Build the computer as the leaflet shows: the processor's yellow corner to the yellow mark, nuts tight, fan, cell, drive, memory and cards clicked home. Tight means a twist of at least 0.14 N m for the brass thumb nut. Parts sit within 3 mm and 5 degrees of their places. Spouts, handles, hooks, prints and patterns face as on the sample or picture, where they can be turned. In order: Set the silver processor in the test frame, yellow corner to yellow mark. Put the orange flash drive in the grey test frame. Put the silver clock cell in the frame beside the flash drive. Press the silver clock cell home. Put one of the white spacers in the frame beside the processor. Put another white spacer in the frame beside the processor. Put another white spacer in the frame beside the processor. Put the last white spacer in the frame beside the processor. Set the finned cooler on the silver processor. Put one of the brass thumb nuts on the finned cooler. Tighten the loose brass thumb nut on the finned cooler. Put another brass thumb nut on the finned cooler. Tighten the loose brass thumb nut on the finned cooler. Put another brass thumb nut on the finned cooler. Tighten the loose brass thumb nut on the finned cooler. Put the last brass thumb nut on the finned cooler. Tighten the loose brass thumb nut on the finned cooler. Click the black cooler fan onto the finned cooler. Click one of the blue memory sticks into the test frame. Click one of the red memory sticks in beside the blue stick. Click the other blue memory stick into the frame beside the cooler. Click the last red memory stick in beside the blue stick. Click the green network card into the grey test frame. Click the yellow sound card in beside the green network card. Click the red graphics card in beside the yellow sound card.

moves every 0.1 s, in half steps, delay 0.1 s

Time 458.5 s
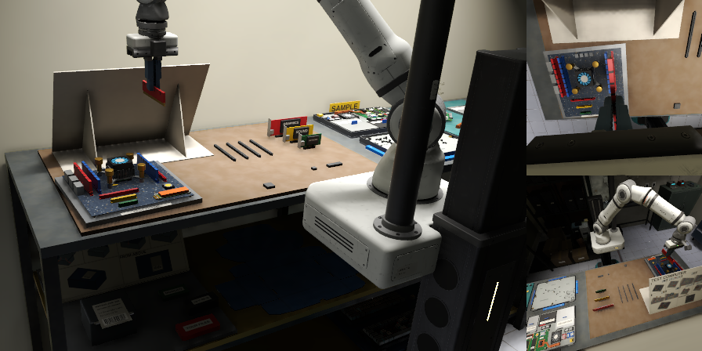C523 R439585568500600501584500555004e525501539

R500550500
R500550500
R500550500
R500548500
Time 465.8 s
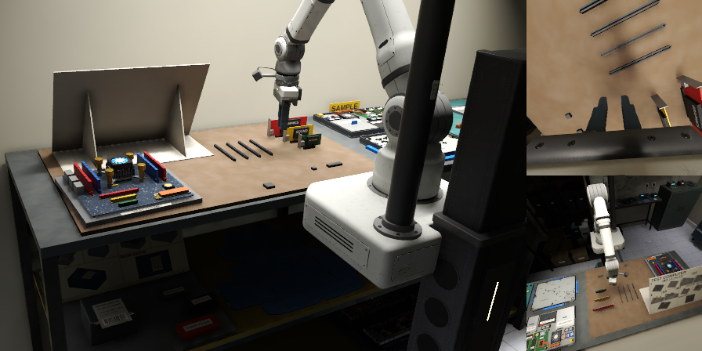C523 R525623630499600501477499597020e557497570

R591498567501462499500
R576500554501468499500
R551508539501478499500
R530520521501486499500
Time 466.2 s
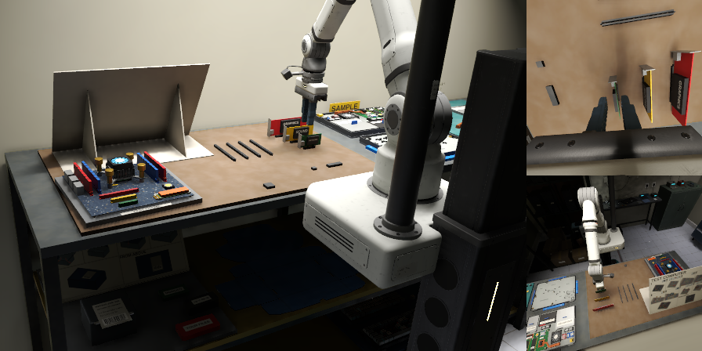C523 R544623643498600501453498588020e566499577

R513524510
R504520504
R500514500
hold
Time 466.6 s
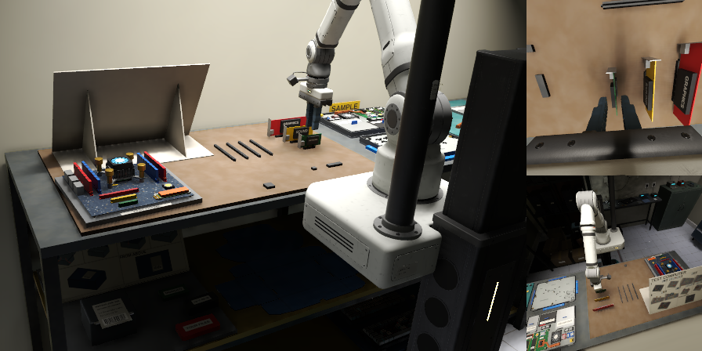C523 R547627645499600502449498586020e567501581

hold
R500498500
hold
R500502500
R500508500
R500516500501500501500
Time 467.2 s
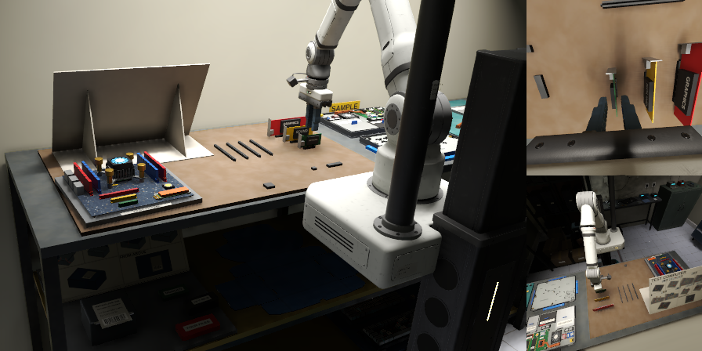C523 R547628645499600502449498586020e567502581

R501522501
R503528500
R500532500
R500528500
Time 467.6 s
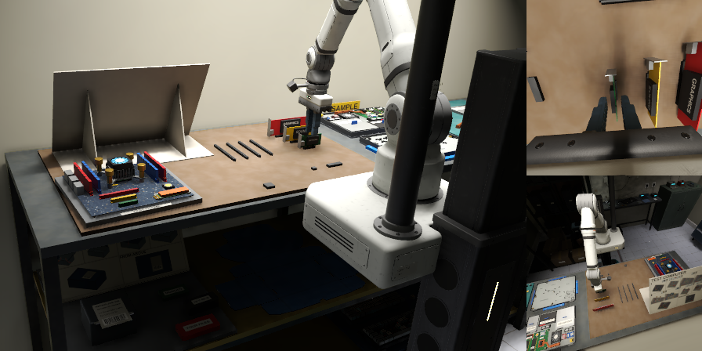C523 R547632645498600502449497586020e567504584

R500518500
R500510500
R500504500
hold
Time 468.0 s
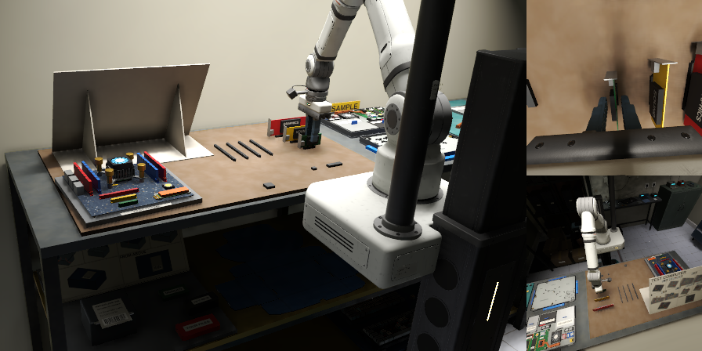C523 R547637645498600502449497586020e566506586

hold
R500500500500502500479
hold
hold
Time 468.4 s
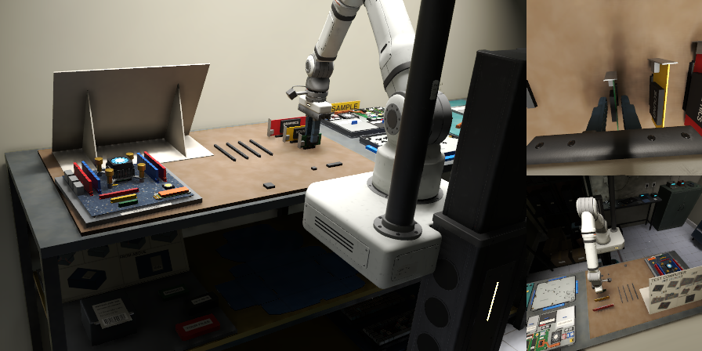C523 R547637645498600502450497586020e566506586

hold
hold
hold
hold
hold
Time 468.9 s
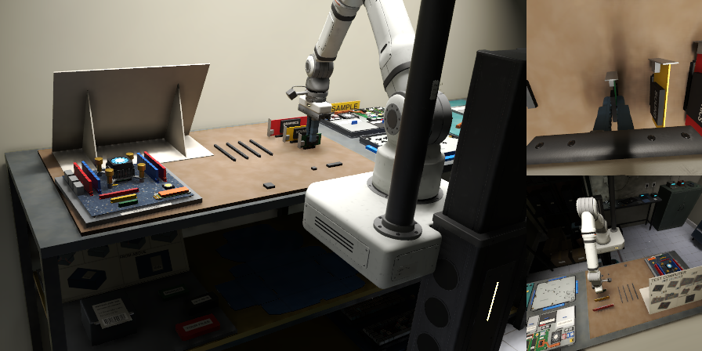C523 R547637645499600502450498586007e566506586

R500486500
R499472499
R491464492
R483468478
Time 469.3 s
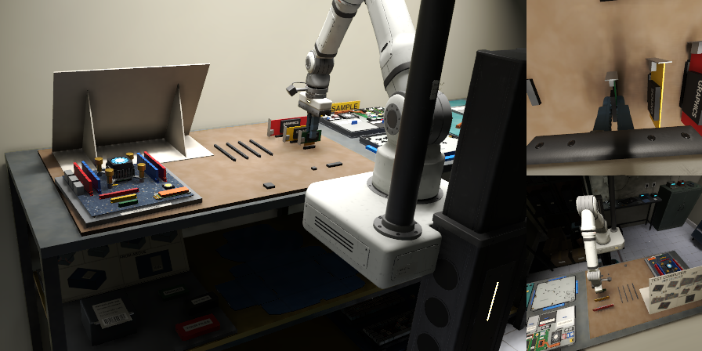C523 R546633645498600502450497586007e566505585

R466478458500498500500
R447488440
R431492422
R421494409499500499500
